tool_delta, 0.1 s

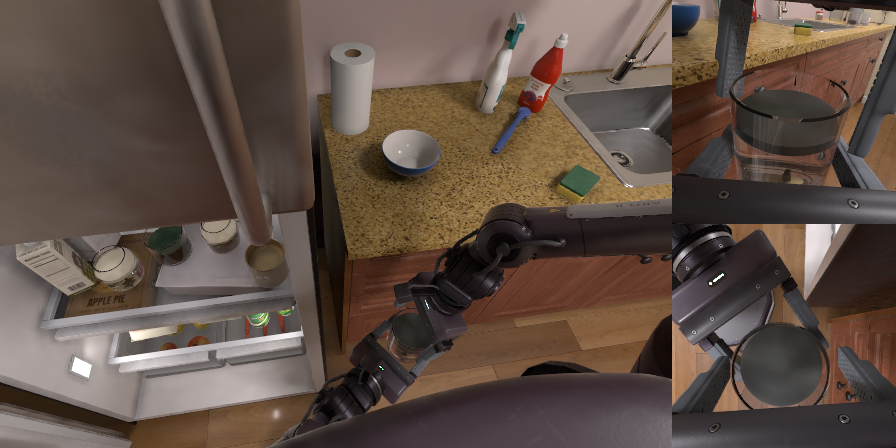R 142 659 239, -28 96 -7, -25 0 97, 102. L 147 701 240, 69 22 69, 70 0 -71, 82. Camera 877, 0 80 59, 100 0 0

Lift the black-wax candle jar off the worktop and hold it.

R500499500500500500506 L502499500500501500490
